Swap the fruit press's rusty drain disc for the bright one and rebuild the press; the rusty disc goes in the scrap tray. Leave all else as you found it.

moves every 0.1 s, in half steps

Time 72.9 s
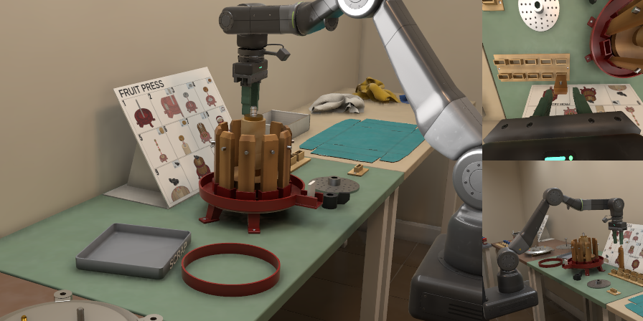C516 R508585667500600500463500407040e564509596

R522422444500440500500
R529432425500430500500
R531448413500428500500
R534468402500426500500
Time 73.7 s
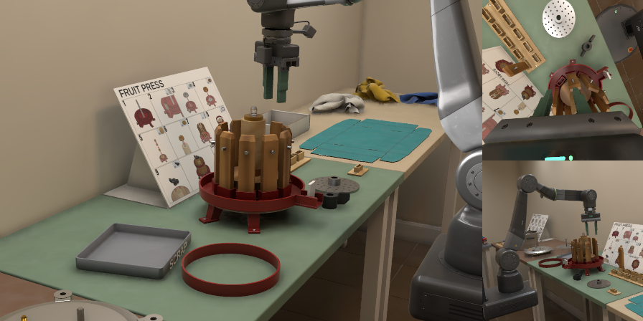C516 R521572629500600500559500420040e585488570

R520520445500466500500
R511526470500482500500
R505526487498492499500
R501520496
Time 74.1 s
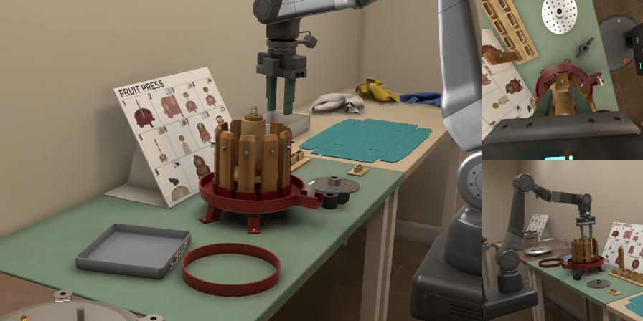C516 R523578623500600500569500428040e588486566

hold
R502500501
hold
hold
hold
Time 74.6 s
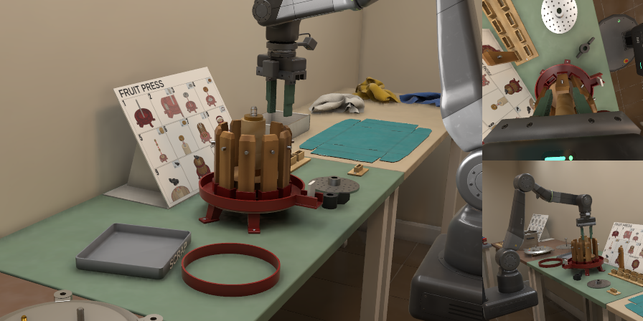C516 R523578624500600500569500428040e588486566

R503514499
R502530501
R502540501
R502540501
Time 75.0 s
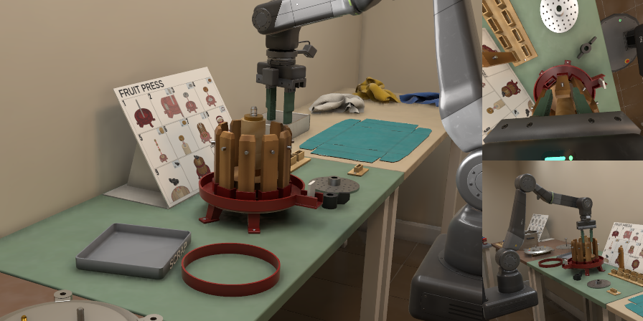C516 R523584624500600500569500428040e586487567

R503534499
R503528499
R501514498
hold
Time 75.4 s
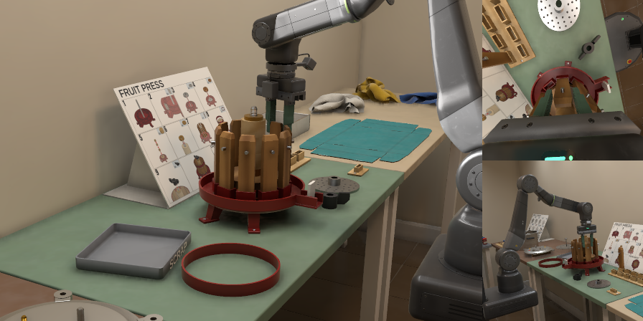C516 R523590624500600500569500428040e584488569

hold
R503498499502500501460
R503500499
R501500498500500500500
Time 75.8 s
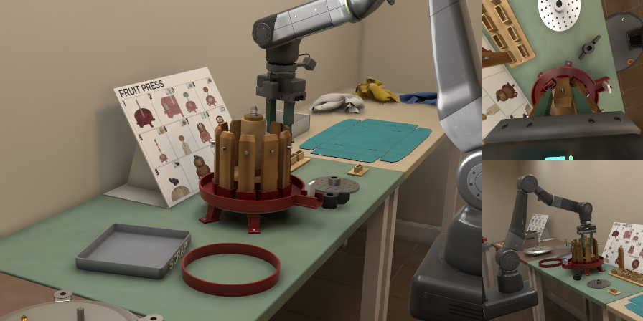C516 R523590624500600500569500428040e584488569

hold
hold
hold
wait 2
R503476499
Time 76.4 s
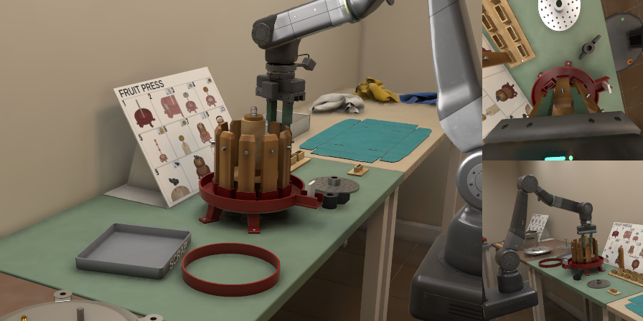C516 R523590624500600500569500428033e584488569

R502454501
R502442505500504500500
R503444516500512500500
R503454539500530500500
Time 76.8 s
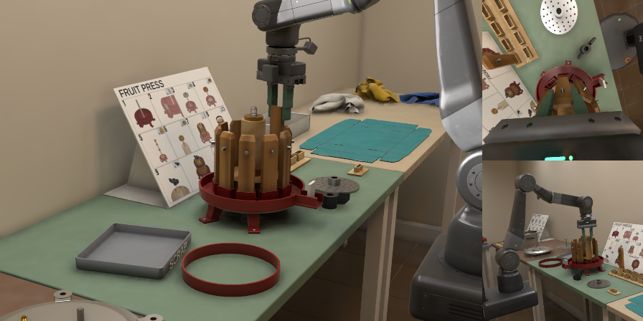C516 R523579626500600500566500425033e587487567

R504468565500548500500
R504486589500564500500
R506502602500574500500
R507522609502578501500
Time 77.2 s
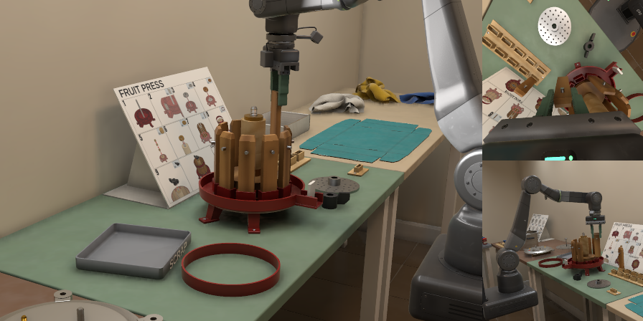C516 R524576643500600499527499404033e582491577

R509534610502576501500
R509536605502574501500
R507536598500572500500
R506536579500558500500
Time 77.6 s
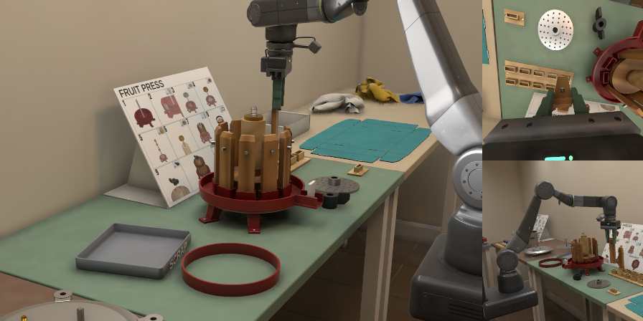C516 R525584667500600499472500404033e575500593

R503538556502540501500
R502534530502522501500
R501530509502510501500
R500520500
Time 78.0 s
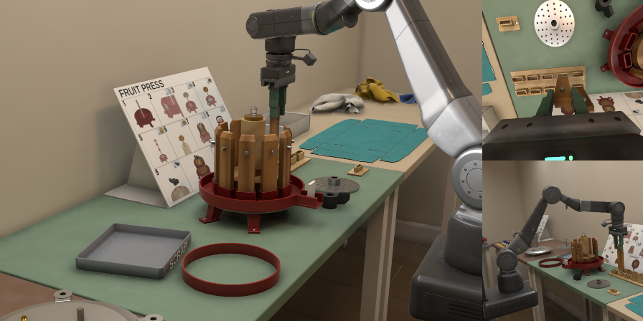C516 R525592675500600500453500412033e572506599

R501508496
hold
hold
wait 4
R499498497
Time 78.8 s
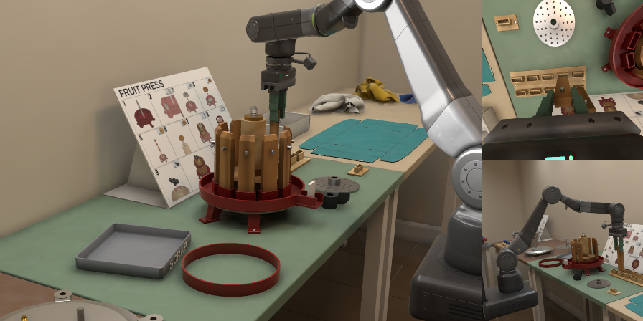C516 R525593675500600500453500412033e572506599

hold
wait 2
R501498496
R504502495499500497500
R503504497
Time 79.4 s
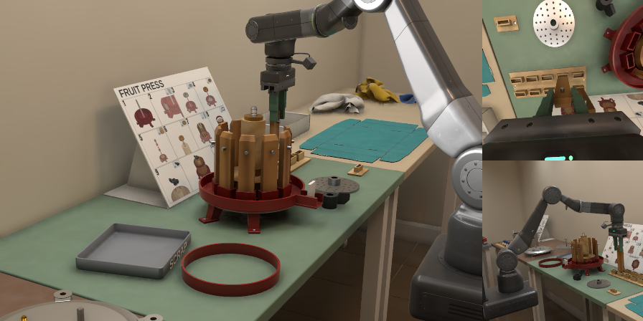C516 R526594675501600500453500412033e572506600

R501508498
R501508498
R501508496
R501508496
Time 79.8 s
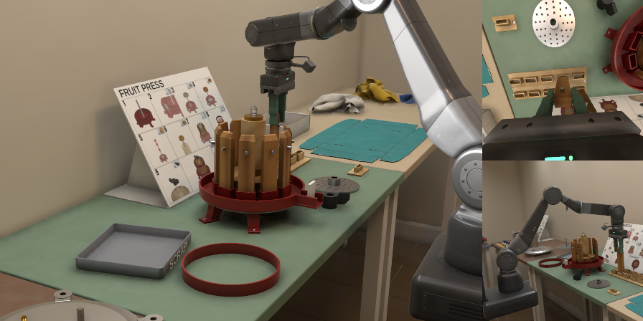C516 R525596675501600500453500412033e571507600

R501508498
R501508498
R501508498
R501508498
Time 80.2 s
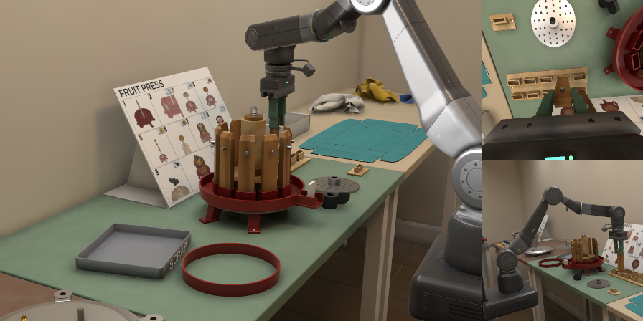C516 R525598675501600500453500412033e571507601

R501508498
R501508496
R501508496
R501506498502500501510
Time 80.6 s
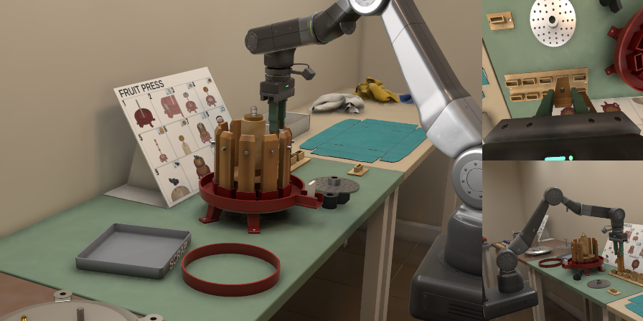C516 R525600675501600500453500412033e570508601

R501502498502500501507
R501498498500500500500
hold
R501498498
